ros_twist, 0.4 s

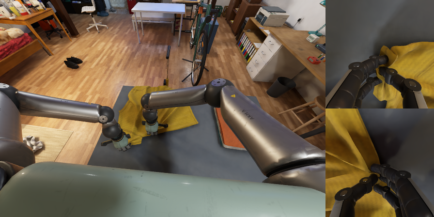R 420 98 31, 0 0 -100, -100 0 0, 0, tips 0 -12 143, 23 -7 143, 0 5 148, -23 -8 143. L 316 255 35, 0 -1 -100, 93 36 0, 0, tips 0 8 143, 23 7 143, 0 -10 147, -23 2 144. Base. Head 5 55. Camera 127 9 734, 57 5 -82, 9 -100 0

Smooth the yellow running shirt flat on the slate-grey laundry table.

right_twist: {linear: {x: 0.001, y: 0.000, z: -0.001}, angular: {x: 0.00, y: -0.01, z: 0.00}}
right_gripper: {position: 0.000}
right_thumb: {thumb_x: 0.000, thumb_y: 0.000, thumb_z: 0.000}
right_index: {index_x: 0.000, index_y: 0.000, index_z: 0.000}
right_middle: {middle_x: 0.000, middle_y: 0.000, middle_z: 0.000}
right_ring: {ring_x: 0.000, ring_y: 0.000, ring_z: 0.000}
left_twist: {linear: {x: 0.002, y: 0.001, z: -0.002}, angular: {x: 0.00, y: -0.01, z: 0.00}}
left_gripper: {position: 0.000}
left_thumb: {thumb_x: 0.000, thumb_y: 0.000, thumb_z: 0.000}
left_index: {index_x: 0.000, index_y: 0.000, index_z: 0.000}
left_middle: {middle_x: 0.000, middle_y: 0.000, middle_z: 0.000}
left_ring: {ring_x: 0.000, ring_y: 0.000, ring_z: 0.000}
cmd_vel: {linear: {x: -0.162, y: 0.000}, angular: {z: 0.000}}
head: {pan: 0.00, tilt: 0.00}
